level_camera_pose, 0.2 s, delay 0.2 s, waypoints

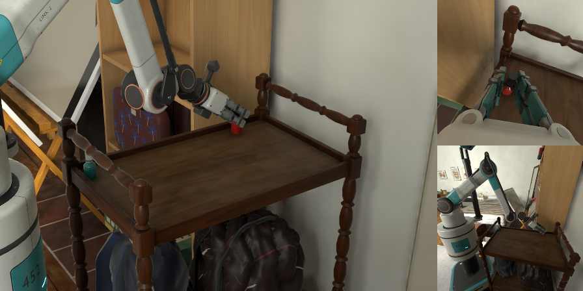R 55 671 1595, 59 59 55, 68 0 -73, 26. Camera 1420, 0 43 90, 100 -1 0
R514668649559559555568500427026

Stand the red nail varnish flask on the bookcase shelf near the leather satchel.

R513663648559559556569500427000
